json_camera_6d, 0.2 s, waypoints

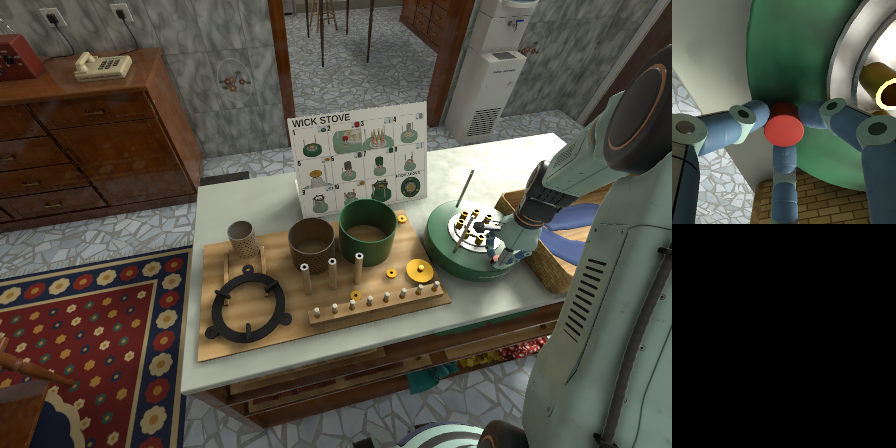R 410 89 752, 0 65 76, 58 -62 53, 25, tips 0 -20 147, 17 10 147, -18 11 147. Base. Head -12 50. Camera 1534, 0 -64 -77
{"arm": {"position": [0.410, 0.089, 0.752], "rotation": [-0.816, -0.437, 0.378, 0.578, -0.617, 0.535], "gripper": 0.025, "thumb": [0.000, -0.020, 0.147], "index": [0.017, 0.010, 0.147], "middle": [-0.018, 0.011, 0.147]}, "base": [0.000, 0.000, 0.000], "head": [-0.211, 0.872]}

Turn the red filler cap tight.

{"arm": {"position": [0.409, 0.089, 0.752], "rotation": [-0.816, -0.437, 0.378, 0.578, -0.617, 0.535], "gripper": 0.032, "thumb": [0.000, -0.025, 0.147], "index": [0.021, 0.012, 0.147], "middle": [-0.022, 0.013, 0.147]}, "base": [0.000, 0.000, 0.000], "head": [-0.212, 0.871]}
